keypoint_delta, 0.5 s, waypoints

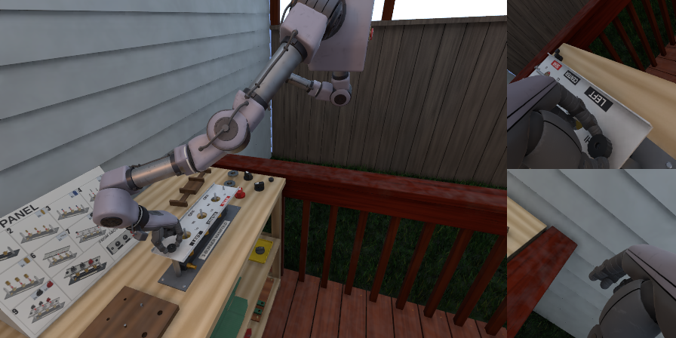R 10 400 1366, 0 100 0, -93 0 36, 96, tips 15 -12 123, 26 105 124, 5 106 125, -16 106 122, -40 102 103. L -265 557 555, -1 100 0, -62 0 -79, 10, tips 15 -29 124, 22 -64 126, 5 -45 63, -12 -43 56, -28 -40 50. Base. Camera 686, -2 49 87, 100 4 0

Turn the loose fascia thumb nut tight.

R500500500500500500500500500t500500500 L499499502509499507497499490t501491498i499512496m500501501r500500500l500501501 B500500500
